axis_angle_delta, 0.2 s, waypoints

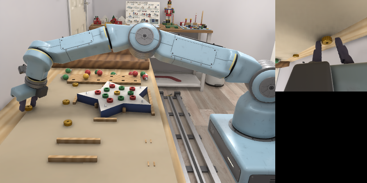R 832 -68 793, 32 -18 -93, 51 86 1, 34. Base. Camera 497 737 1181, -4 -92 -38, -100 3 3

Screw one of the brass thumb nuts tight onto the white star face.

position: 0.1 0.3 -0.1; rotation: -0.01 0.14 -0.99 0.5; gripper: 0.0
